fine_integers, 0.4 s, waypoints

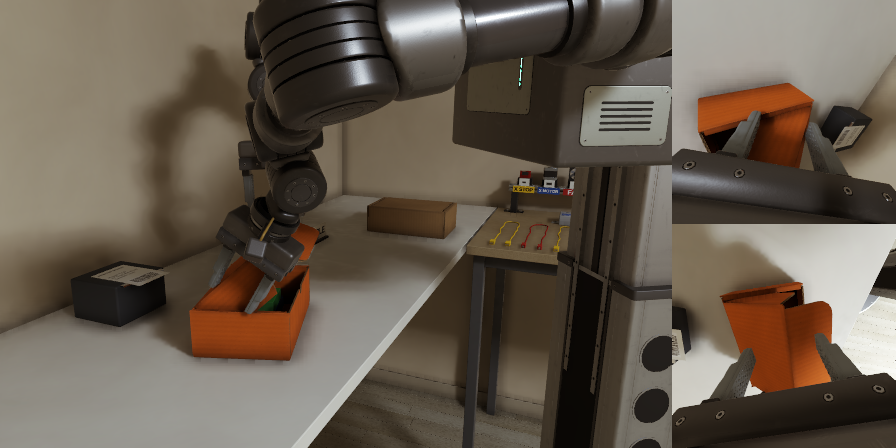R 460 -131 997, -3 5 -100, -99 14 3, 75. L 531 21 908, 43 -30 -85, 77 -36 52, 57. Base. Camera 493 782 1191, -14 -96 -23, -99 15 0
46030,-13086,99722,-20505,23646,865,7480,53119,2148,90818,22287,13732,2910,5709,0,0,0

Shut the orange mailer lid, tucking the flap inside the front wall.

45432,-10202,98582,-20130,24509,734,7481,53417,2304,90296,22434,13869,2865,5615,7,-1,-3
